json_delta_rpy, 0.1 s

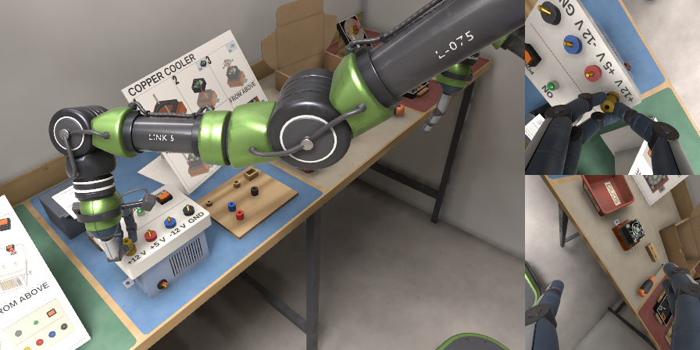R 491 -79 173, 57 14 -81, 80 -30 51, 126, tips 0 -75 146, 12 74 147, -12 74 147. L 523 666 143, 19 -11 -97, -84 50 -22, 0, tips 0 8 143, 12 -15 147, -12 2 142. Base. Camera -64 722 703, 66 -41 -63, -57 -82 -7

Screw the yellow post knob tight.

{"left": {"position": {"x": 0.6, "y": 0.0, "z": 0.0}, "rotation": {"roll": 0.0, "pitch": -0.1, "yaw": -5.3}, "index": {"index_x": 0.0, "index_y": 0.0, "index_z": -1.0}, "middle": {"middle_x": 0.0, "middle_y": -2.0, "middle_z": 0.1}}}
